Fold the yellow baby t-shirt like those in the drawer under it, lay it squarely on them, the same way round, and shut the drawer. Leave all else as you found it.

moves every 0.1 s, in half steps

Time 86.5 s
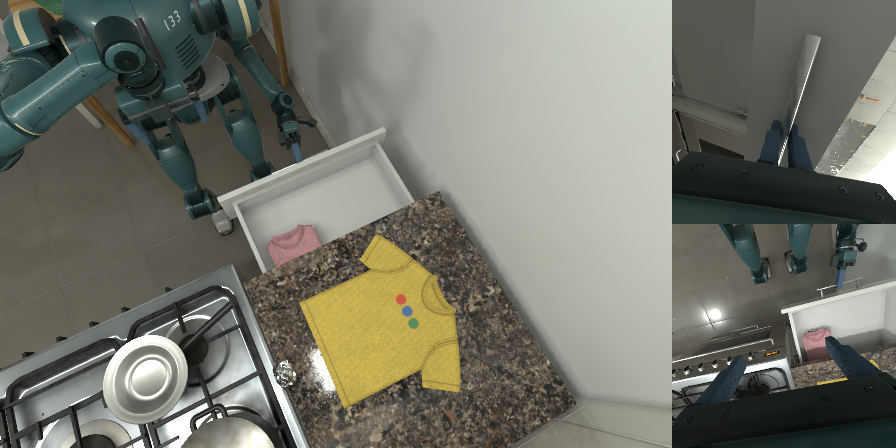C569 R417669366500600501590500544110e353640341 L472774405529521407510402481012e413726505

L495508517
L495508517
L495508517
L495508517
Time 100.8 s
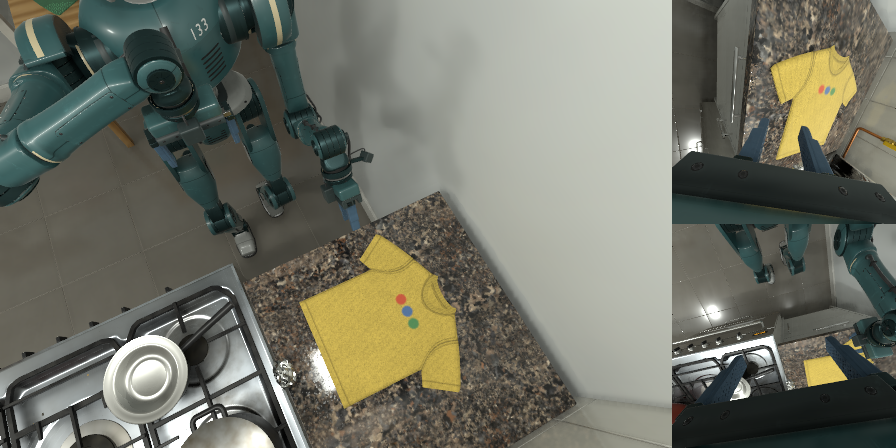C569 R441656344500600501590500544110e374628321 L513720333525582449536443427042e475726415

B556522500
B551520500
B543517500
B532513500
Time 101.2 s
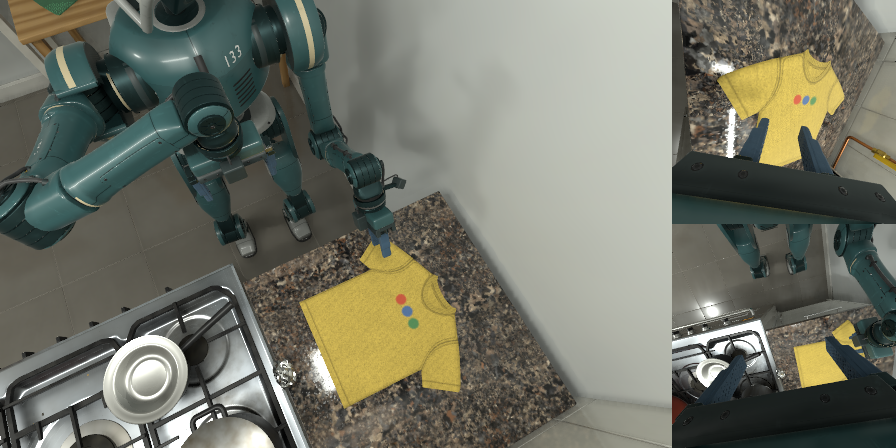C569 R458656329499600501590500544110e391628305 L529720318525582449537443426042e493726399

B519507500
hold
B501500500
L497498501
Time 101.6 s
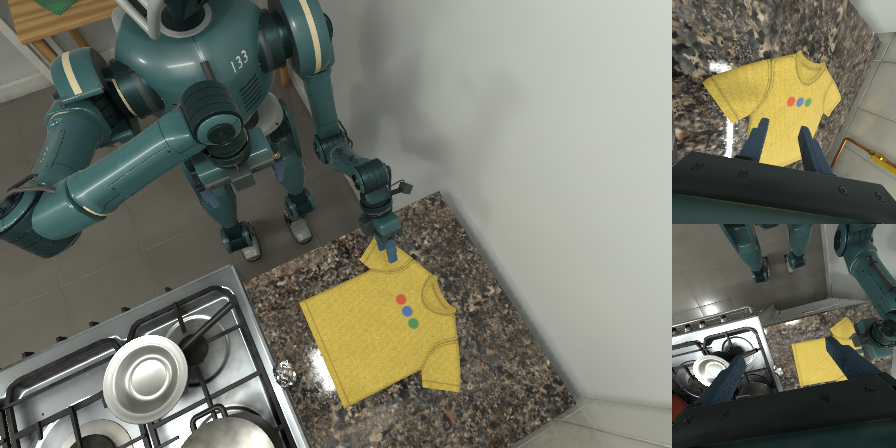C569 R459656327500600501590500544110e395628301 L531720316525582448536443427042e497726395

B502501500
B504502500
B506502500
B506502500
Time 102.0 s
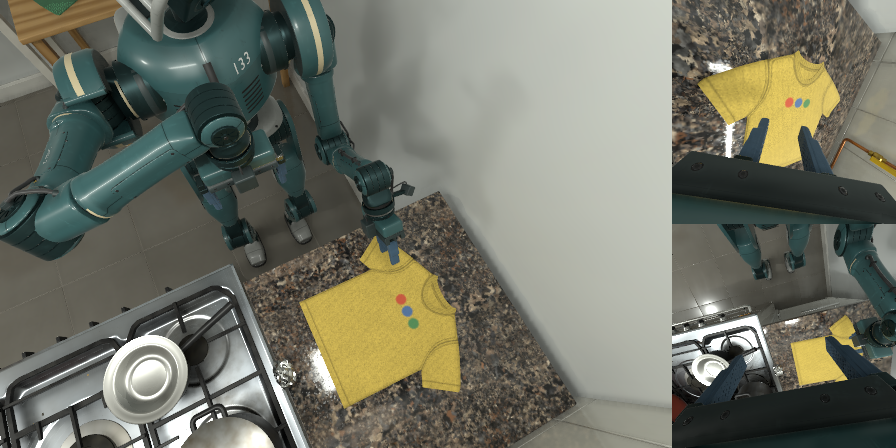C569 R461656326500600501590500544110e396628300 L532720315525582448536443427042e498726394

B507503500
B507503500
B508503500
B508503500
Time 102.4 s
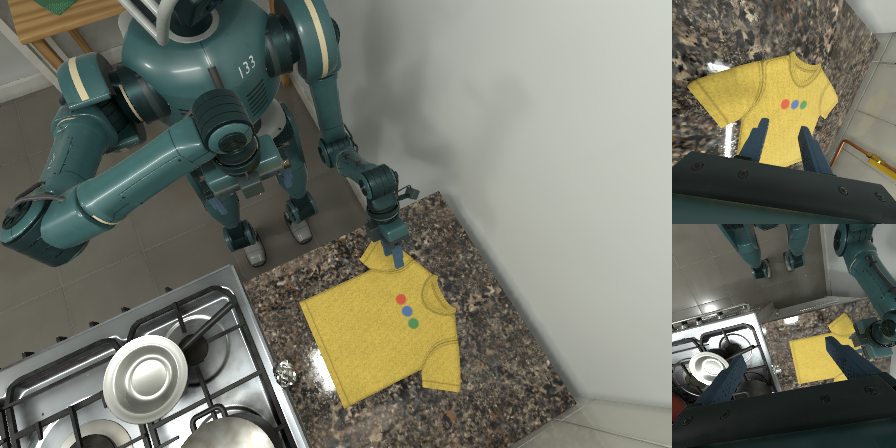C569 R463656324500600501590500544110e398628298 L535720313525582449536443427042e500726392

B509504500
B509504500
B510504500
B510504500
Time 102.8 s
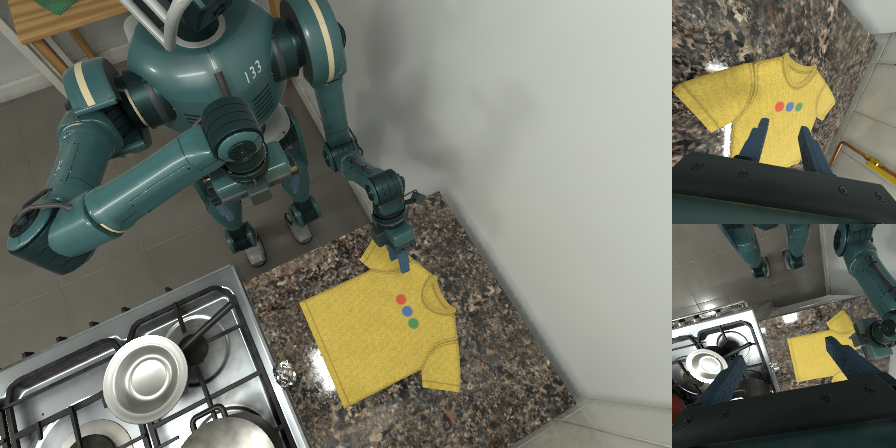C569 R467656321500600501590500544110e402628295 L538720310525582448536443427042e503726389

B510504500
B510504500
B511504500
B511504500
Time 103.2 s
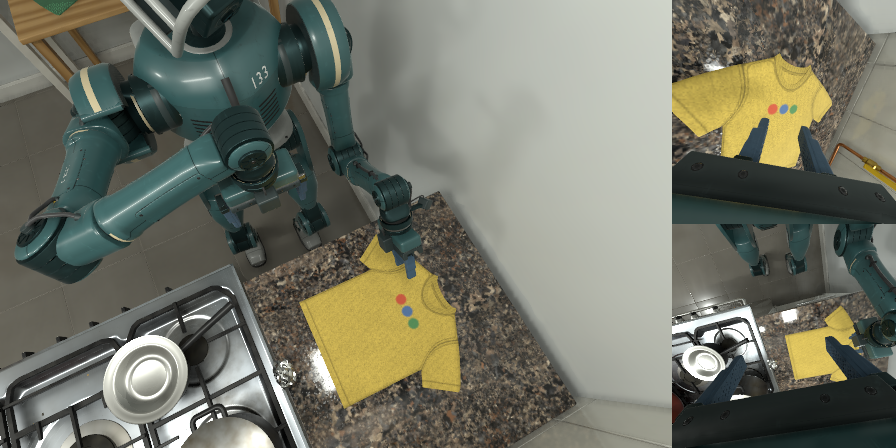C569 R470656318500600501590500544110e405628292 L542720307525582448536443427042e507726386

B510504500
B509504500
B509503500
B509503500
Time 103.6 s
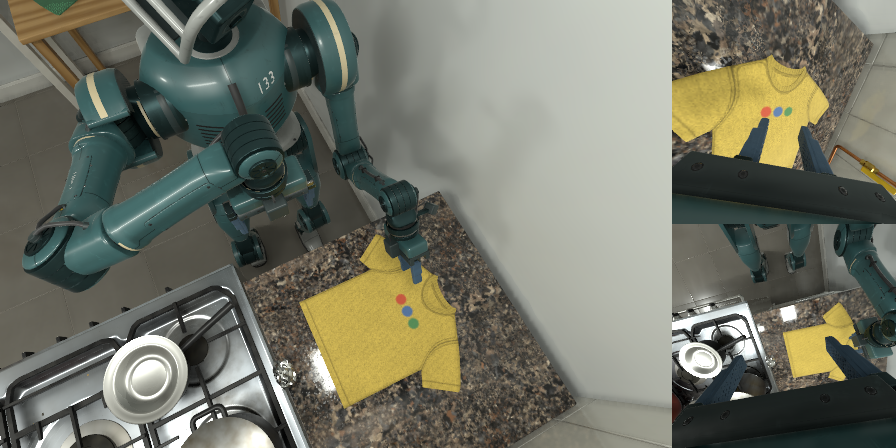C569 R473656315500600501590500544110e408628289 L545720304525582448536443427042e510726383

B508503500
B507503500
B507503500
B506503500
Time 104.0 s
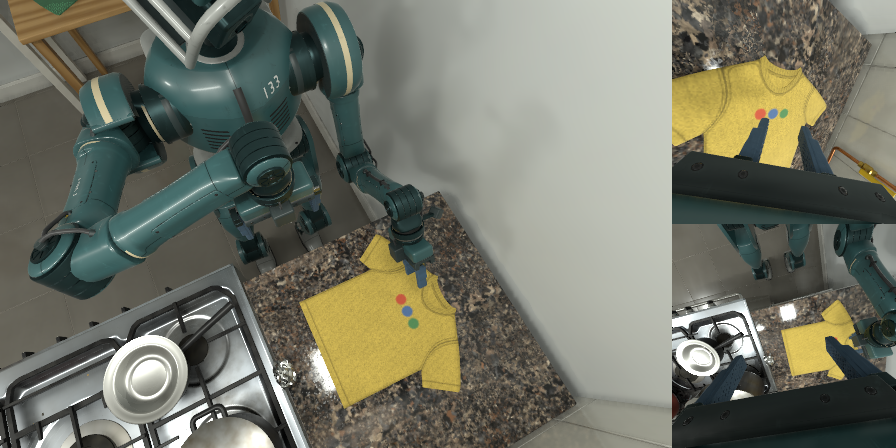C569 R476656313500600501590500544110e411628287 L547720301525582448536443427042e512726381

B505502500
B504501500
B503501500
B502501500
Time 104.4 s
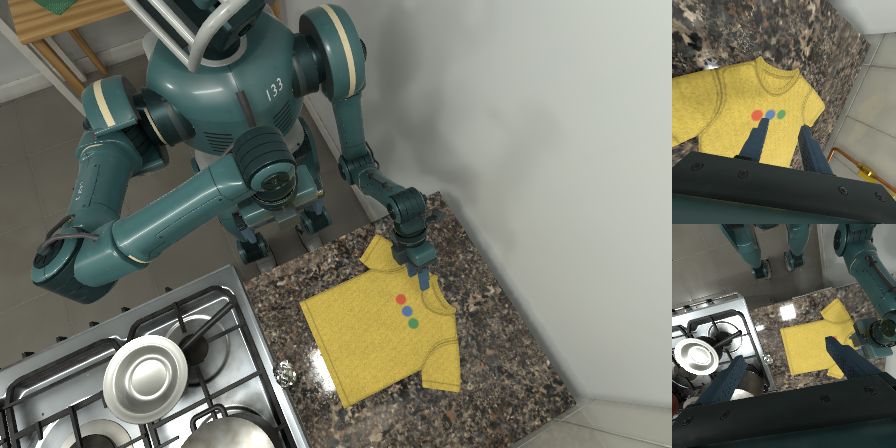C569 R477656311500600501590500544110e412628286 L548720300525582449536443427042e514726379

hold
hold
B501500500
hold
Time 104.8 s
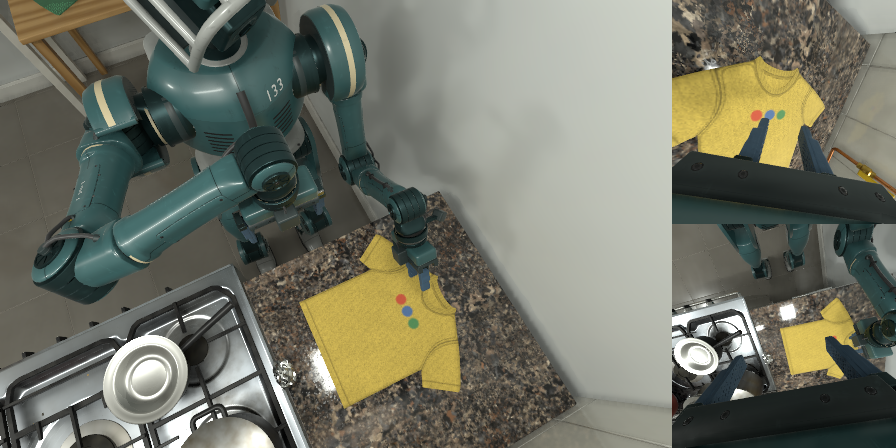C569 R477656311500600501590500544110e413628285 L549720300525582448536443427042e514726379

hold
B501501500
B502501500
B503501500
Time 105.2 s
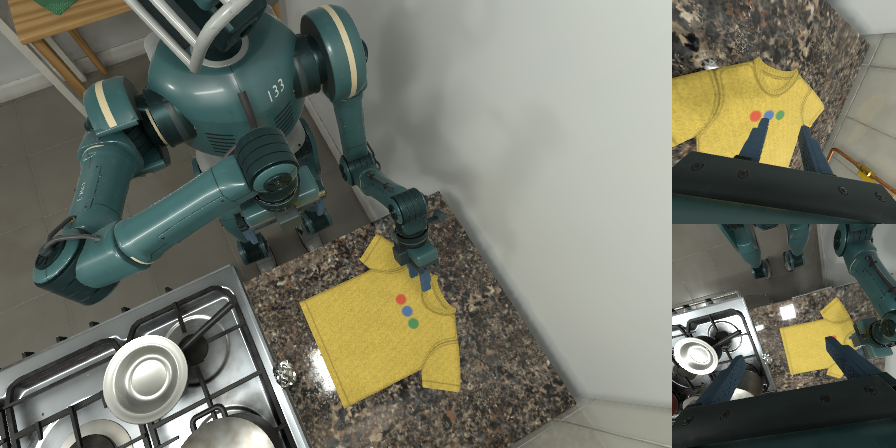C569 R478656311500600501590500544110e413628285 L549720300525582448536443427042e515726379

B503501500
B504502500
B504502500
B504501500
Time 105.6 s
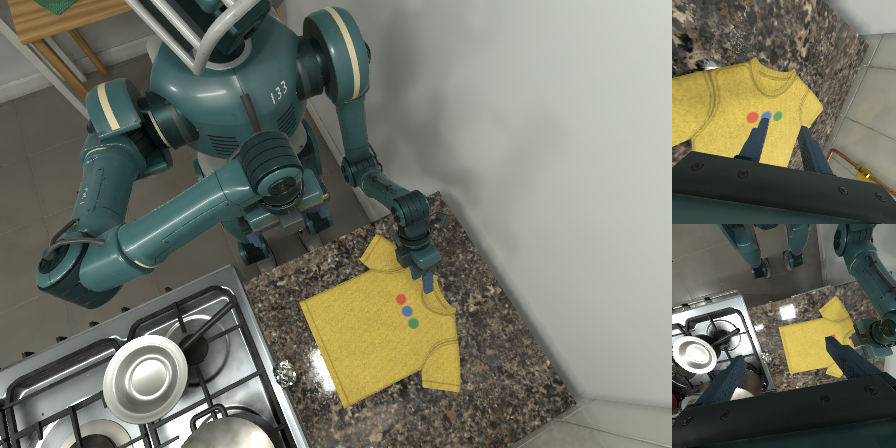C569 R479656310500600501590500544110e414628284 L551720298525582449536443427042e516726378

B504501500
B504502500
B504502500
B505502500
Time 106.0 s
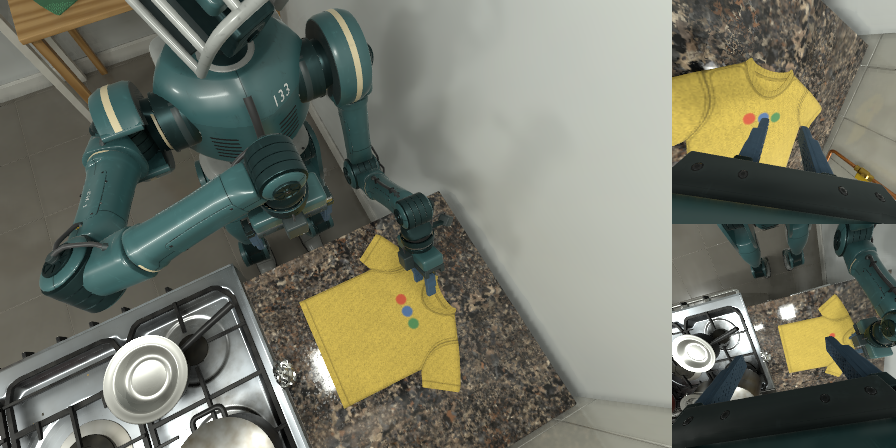C569 R480656308500600501590500544110e416628283 L552720297525582448536443427042e517726376

B505502500
B505502500
B496498501
B489495501
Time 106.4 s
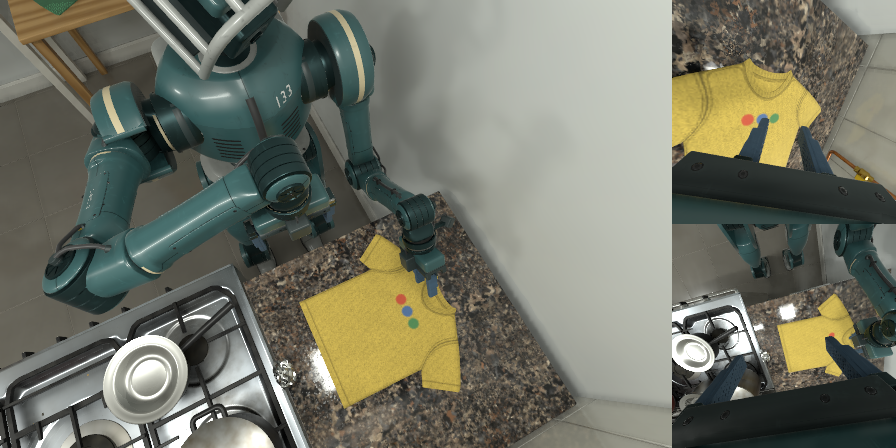C569 R481656308499600501590500544110e416628282 L552720297525582449537443427042e518726376

B489495500
hold
hold
hold
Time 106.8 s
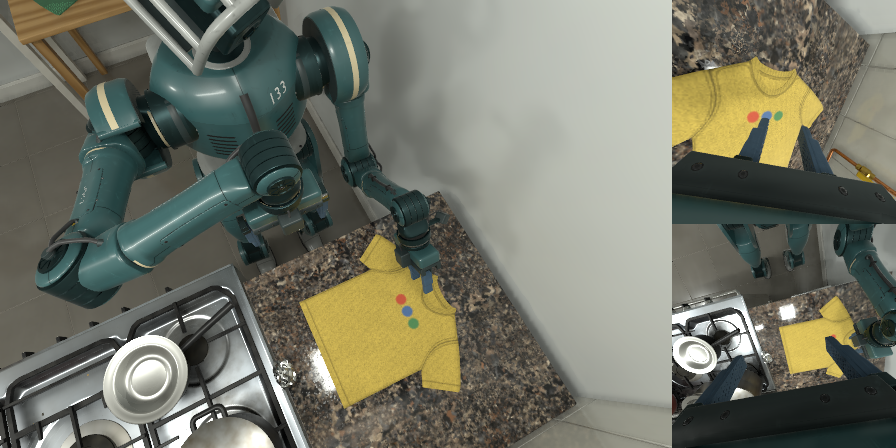C569 R479656310500600501590500544110e414628284 L550720299525582449536443427042e515726378

hold
hold
hold
hold
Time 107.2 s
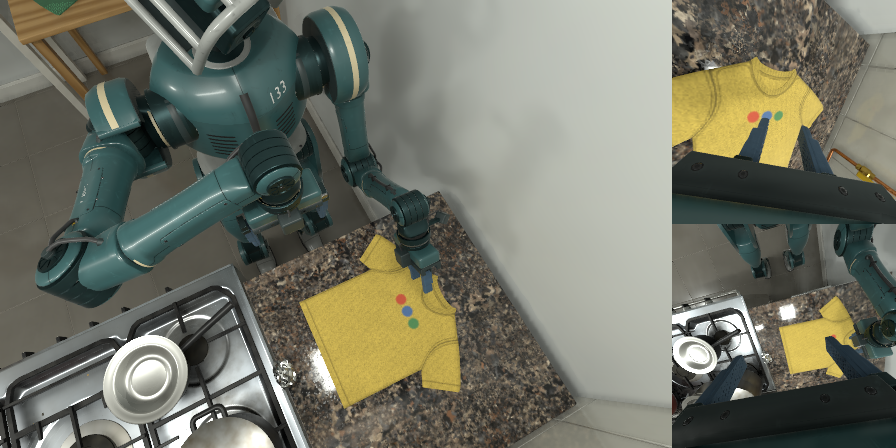C569 R478656310500600501590500544110e414628284 L550720299525582449536443427042e516726378

hold
hold
hold
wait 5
B498499500
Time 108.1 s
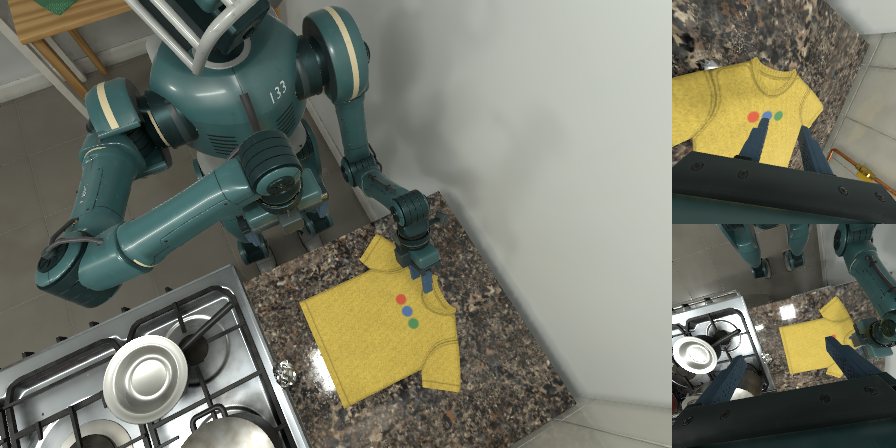C569 R478656310500600501590500544110e414628284 L550720299525582448536443427042e515726378

B496498500
B495498500
B496499500
B502502500
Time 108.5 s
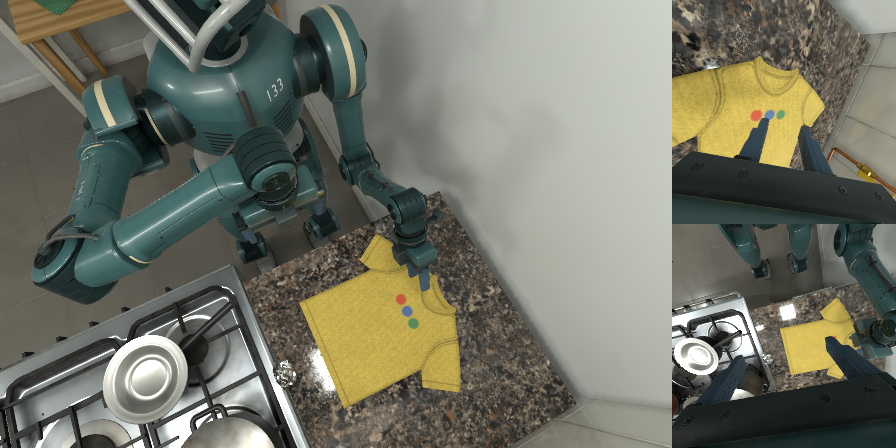C569 R477656311500600501590500544110e412628285 L549720300525582448536443427042e514726379

B505507500
B508515500
B509523501
B510526501
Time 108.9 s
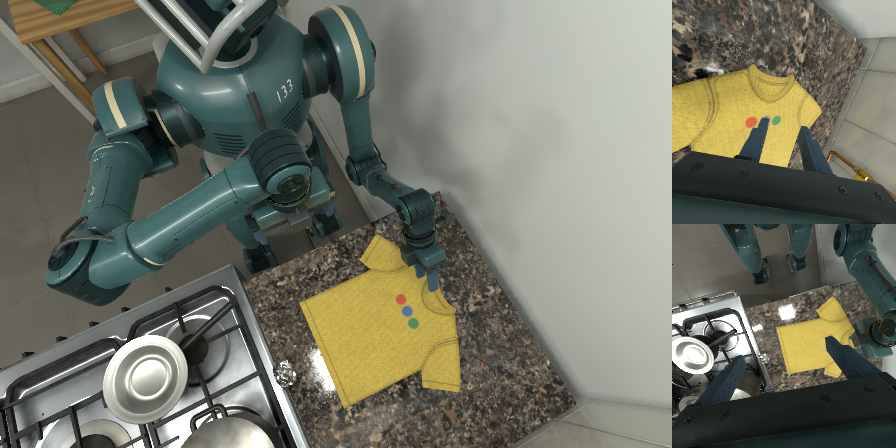C569 R483656311500600501590500544110e419628285 L555720300525582449536443427042e520726379

B509525501
B507518500
B503509500
hold
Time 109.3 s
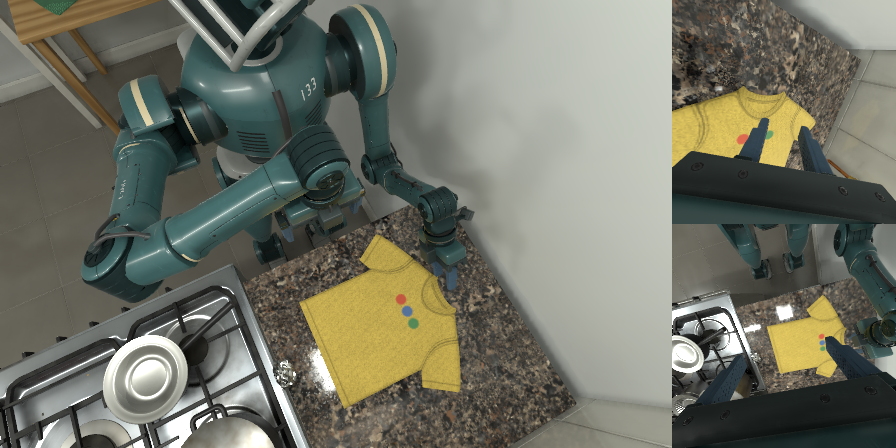C569 R493656312499600501590500544110e428628286 L564720301525582449537443427042e529726380

hold
hold
hold
hold
